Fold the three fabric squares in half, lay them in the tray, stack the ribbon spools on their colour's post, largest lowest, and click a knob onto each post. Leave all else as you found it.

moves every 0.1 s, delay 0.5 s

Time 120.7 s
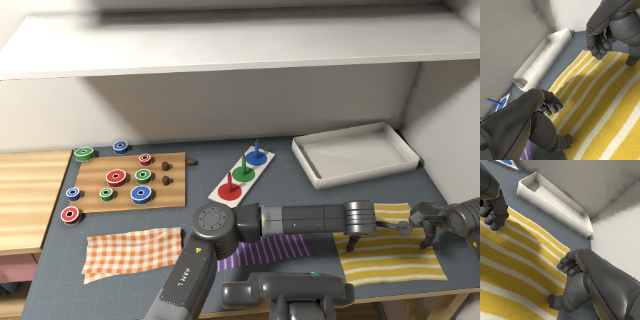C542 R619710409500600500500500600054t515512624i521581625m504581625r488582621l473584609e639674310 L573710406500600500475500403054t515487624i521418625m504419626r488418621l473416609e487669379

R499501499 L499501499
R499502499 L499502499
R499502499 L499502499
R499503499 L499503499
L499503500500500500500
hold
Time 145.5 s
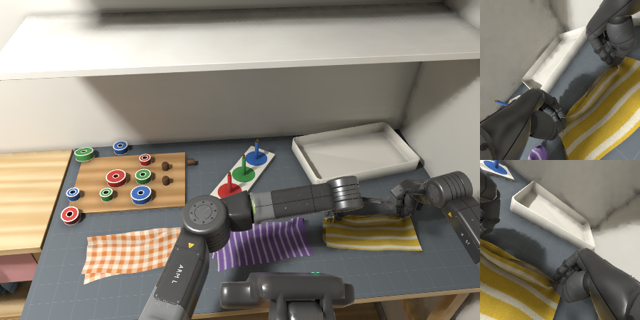C542 R611706426500600500500500600000t516539623i521552625m504550625r488547622l473549609e627671327 L566705422501600501480501402000t517456622i522441625m504446624r488448621l473430609e482665380

hold
L499499499
hold
Rt500507497i500496498m500499499r499503500l499503500 Lt499497499i499504499m501500500r500497501l500499500
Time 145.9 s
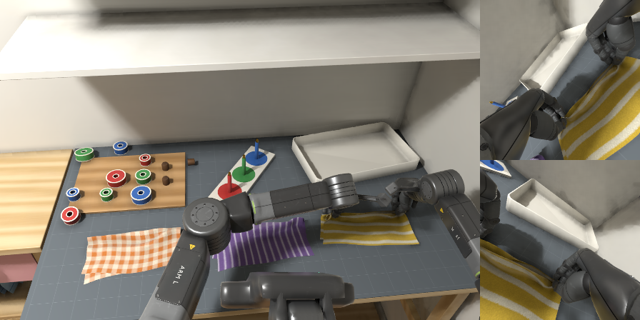C542 R610708431500600500500500600000t516539623i521552625m504550625r488547622l473549609e624672330 L566708426501600501480501402000t517456622i522441625m504446624r488448621l473430609e483666380

R499498499t499494501i500509501m500512501r499512501l497514502 Lt498511501i499493500m500489501r499486502l500494501
Rt499478502i500522501m500526501r499530502l497528501 Lt498527503i500481501m500482501r500475501l500491500
R499497499t499473502i500526501m500528501r500528501l500527500 L499498499t499531502i500478500m500479500r500475499l500489500
Ri500520499m500518499r501516499 L499498499499501499500i500485500m500484500l500492499
R499497499i500510499m500508499r501509498l502510498 Lm500490500r500493499
Rl502505499 Lt500503500
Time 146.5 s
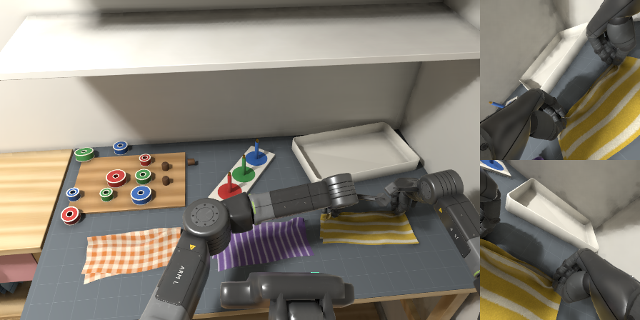C542 R610709431500600500500500600000t516539623i521553625m504551625r487549622l472551610e624672330 L566708426501600501480501402000t517456622i521441625m504445625r488446622l473429609e483666380

Ri500501500 L499498499
hold
hold
hold
